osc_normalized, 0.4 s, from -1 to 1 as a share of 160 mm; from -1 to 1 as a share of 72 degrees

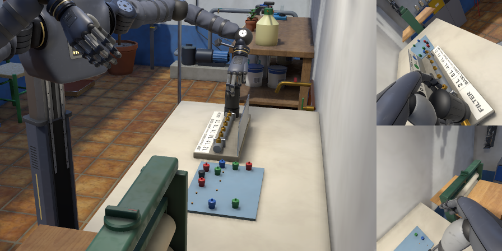R 527 -251 449, 43 61 -67, 76 -65 -11, 96, tips 15 -12 123, 21 106 124, 4 106 125, -13 107 122, -28 104 102. L 401 513 136, -1 0 -100, -37 93 1, 66, tips 15 -6 124, 23 -87 125, 6 -87 125, -10 -41 63, -21 -39 57. Base. Camera 1359 -1049 696, -56 74 -36, 80 61 1

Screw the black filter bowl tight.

[0.000, 0.000, 0.000, 0.000, 0.000, 0.000, -1.00, 0.000, 0.000, 0.000, 0.000, 0.000, 0.000, 0.000, 0.000, 0.000, 0.000, 0.000, 0.000, 0.000, 0.000, 0.000, 0.005, 0.011, -0.002, 0.007, -0.001, 0.527, -0.35, 0.000, 0.000, 0.000, 0.000, 0.000, 0.000, 0.000, 0.000, 0.000, 0.000, 0.000, 0.007, -0.004, 0.001, 0.008, 0.000, 0.000, 0.000]
